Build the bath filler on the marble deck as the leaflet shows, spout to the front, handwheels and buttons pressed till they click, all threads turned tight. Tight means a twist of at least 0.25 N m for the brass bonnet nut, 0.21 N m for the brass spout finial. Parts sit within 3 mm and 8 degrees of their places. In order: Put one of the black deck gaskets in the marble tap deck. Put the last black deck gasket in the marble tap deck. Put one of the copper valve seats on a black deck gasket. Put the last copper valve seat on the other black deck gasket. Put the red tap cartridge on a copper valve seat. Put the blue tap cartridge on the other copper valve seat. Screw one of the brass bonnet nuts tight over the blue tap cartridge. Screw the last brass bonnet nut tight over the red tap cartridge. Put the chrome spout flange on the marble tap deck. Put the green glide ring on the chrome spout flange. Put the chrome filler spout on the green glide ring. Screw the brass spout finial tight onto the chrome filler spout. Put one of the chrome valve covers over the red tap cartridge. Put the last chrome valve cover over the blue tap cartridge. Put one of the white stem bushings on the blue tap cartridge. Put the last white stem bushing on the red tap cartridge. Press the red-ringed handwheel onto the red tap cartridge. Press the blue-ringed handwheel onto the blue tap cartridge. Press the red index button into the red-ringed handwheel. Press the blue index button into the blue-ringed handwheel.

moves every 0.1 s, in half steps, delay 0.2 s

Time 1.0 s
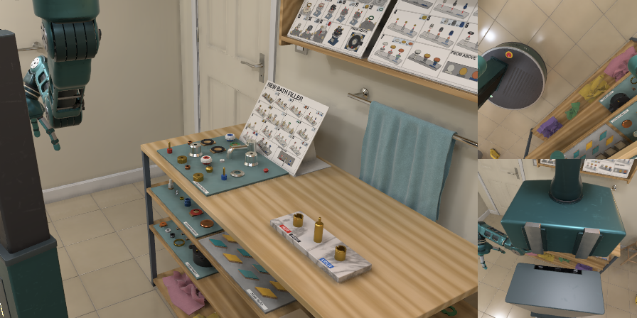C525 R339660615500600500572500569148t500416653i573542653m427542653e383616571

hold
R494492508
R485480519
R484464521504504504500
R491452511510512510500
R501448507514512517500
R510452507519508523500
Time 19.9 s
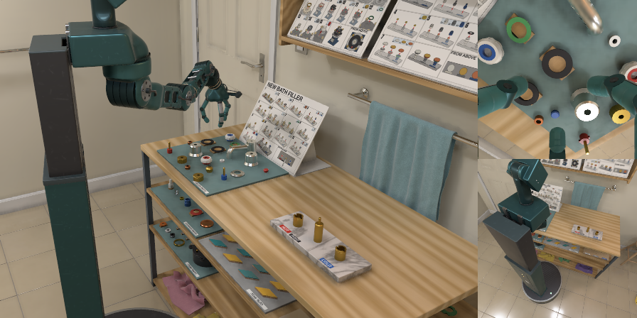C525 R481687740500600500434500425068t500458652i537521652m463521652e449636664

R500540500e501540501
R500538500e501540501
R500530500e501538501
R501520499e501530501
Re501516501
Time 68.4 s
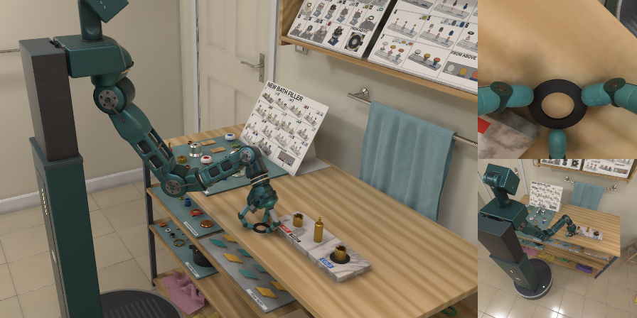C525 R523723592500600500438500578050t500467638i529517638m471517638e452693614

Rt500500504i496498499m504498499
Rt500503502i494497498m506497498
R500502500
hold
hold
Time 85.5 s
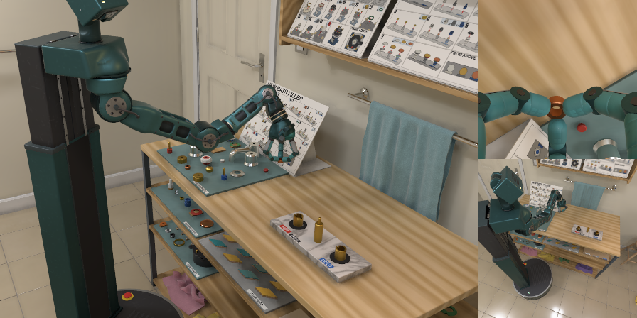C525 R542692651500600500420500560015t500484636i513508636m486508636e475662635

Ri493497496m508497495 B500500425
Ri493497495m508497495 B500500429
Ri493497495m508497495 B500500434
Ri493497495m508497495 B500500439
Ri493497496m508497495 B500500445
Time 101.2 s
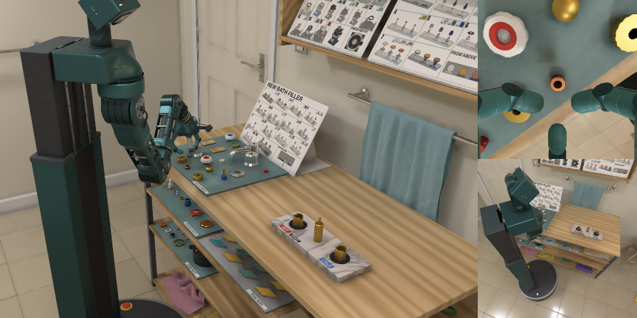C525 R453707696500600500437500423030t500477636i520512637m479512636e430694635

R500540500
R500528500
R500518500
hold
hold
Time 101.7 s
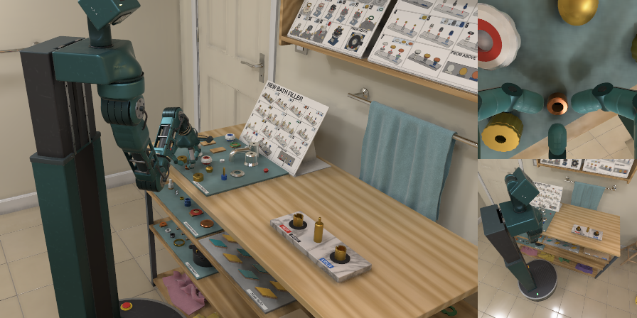C525 R453719696500600500441500419030t500477636i520512637m479512636e429698628

R500500500
Rt500506500i495497500m505497500
Rt500511500i490494500m510494500
Rt500502500i498499499m502499499
Rt500503498i495497497m504497497
Rt500499500i498499499m501499499
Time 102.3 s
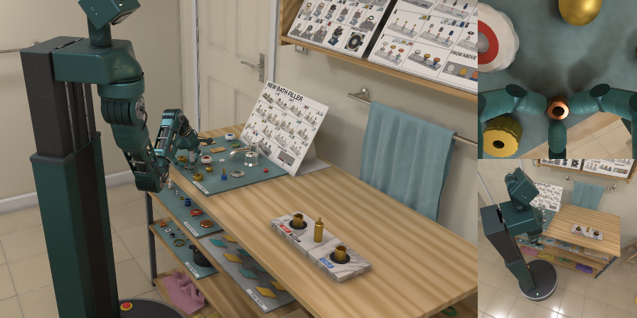C525 R453720696500600500441500419021t500482636i517510637m483510637e428698628

Rt500502499i495497499m505497499
Rt500503499i494497498m506497498
Rt500504497i494496496m506496496
hold
Rm507496495
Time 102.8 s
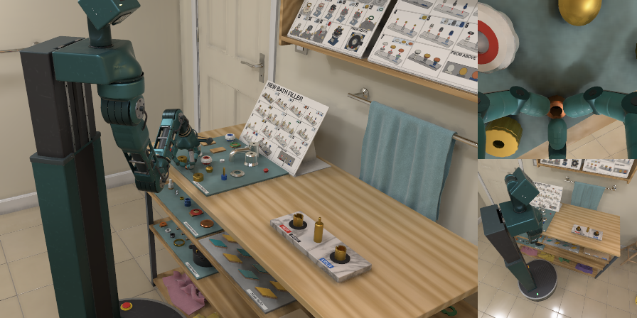C525 R453720696500600500441500419015t500483636i513508636m486508636e428698628

hold
Rm507496496
hold
R500494500
R500480500
R500456500
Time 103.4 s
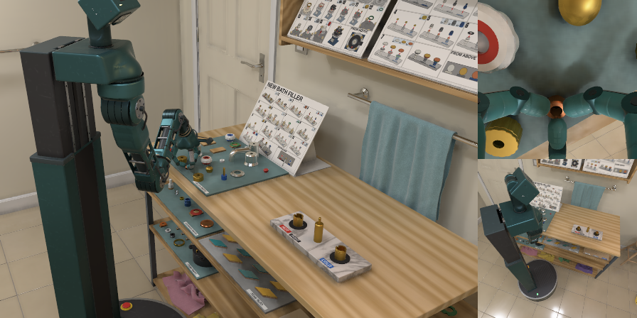C525 R453720696500600500441500419015t500483636i513508636m486508636e428698628

R500428500
R510412496500504500500
R527408488500508500500
R552426473499516501500
R577456459499524501500
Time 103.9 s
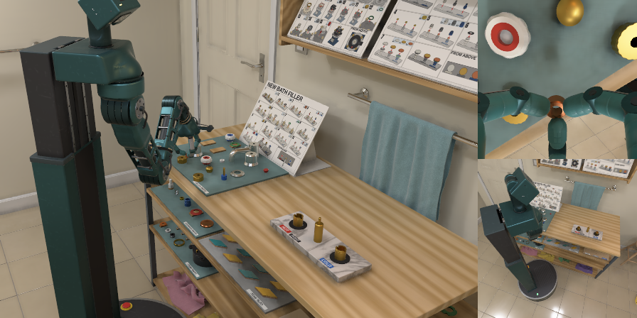C525 R454704695500600500439500420015t500483636i513508636m486508636e430694634

R593482450499530501500
R598492446500534500500
R596496442500534500500
R593496439499532499500
R591496436499532499500
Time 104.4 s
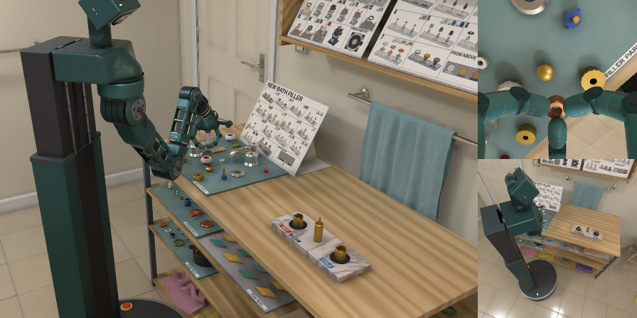C525 R475696684499600500422500437015t500483636i513508636m486508636e442690637

R589498434499532499500
R587498431499532499500
R585496427499530499500
R582496424500530500500
R578496423500530500500t500504498i493496495m507495494
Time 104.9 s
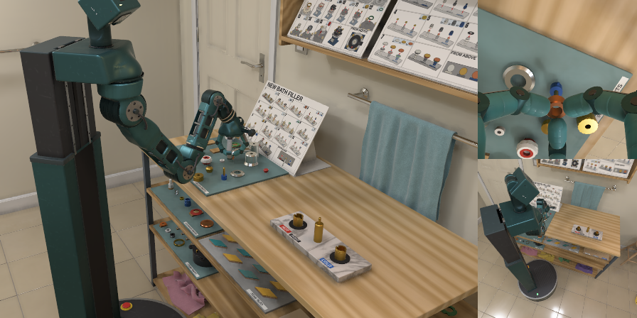C525 R499695666499600500408499462015t500483636i513508636m486508636e453689630

R576496420499532499500
R573496417499532499500
R573496414500530497500
R571496413500530497500
R567496411499530499500
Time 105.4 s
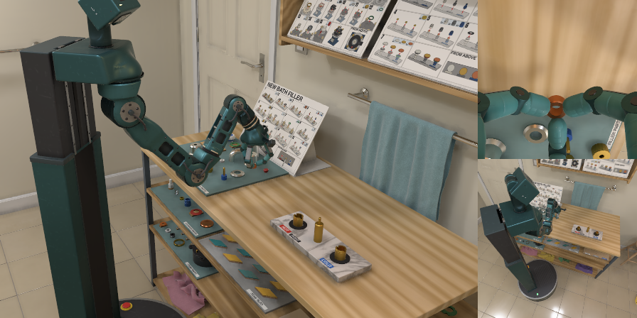C525 R519694646499600500401499489015t500483636i513508636m486508636e464687622

R563496410500528500500
R560496407500528500500
R559496405499528499500
R556496405499528499500
R553496402499528499500
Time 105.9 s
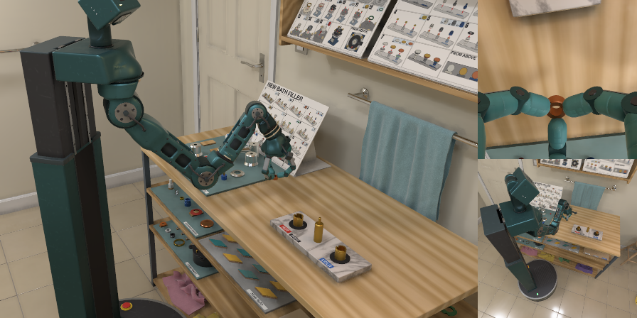C525 R535693622499600501401499515015t500483636i513508636m486508636e474683611

R549496401499528499500
R546496401499526499500
R540510412500522500500
R530536433500518500500
R517548459499512499500
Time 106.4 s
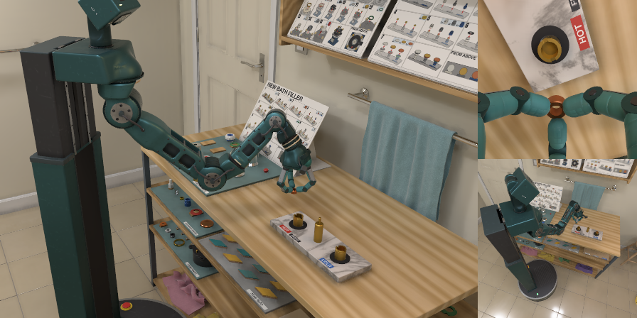C525 R549693597500600500408500538015t500483636i513508636m486508636e482678600

R506542483
R501524499
R499510501
R499502501
hold
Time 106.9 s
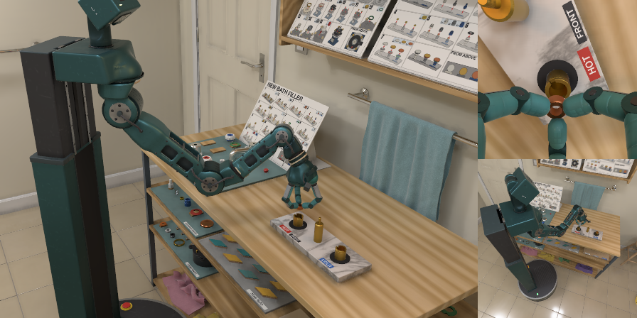C525 R552701589500600500410500545015t500483636i513508636m486508636e481680595

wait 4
R501500501
hold
hold
hold
R497510500
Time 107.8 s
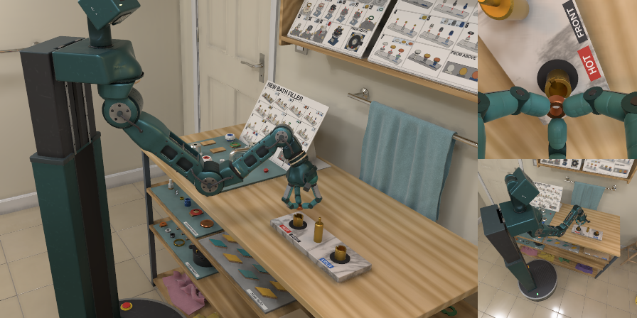C525 R552702590500600500410500544015t500483636i513508636m486508636e481680595

R496522498
R496530498
R499530499
R500524500
R500518500t500503499i494495495m507495494
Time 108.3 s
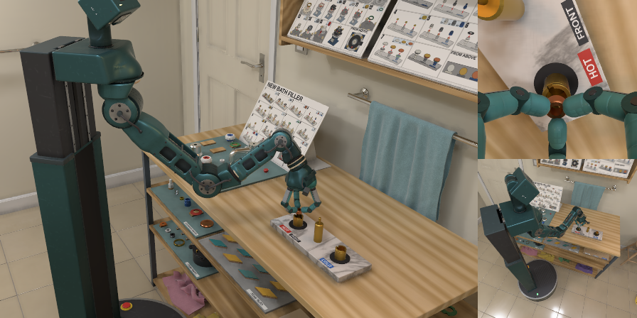C525 R551706590500600500410500544015t500483636i513508636m486508636e479682595

R500512500i494495495m507495494
Ri494495495m507495494
Ri494495495m507495495
Ri494495495m507495495
Rt500503498i495496496m505496496
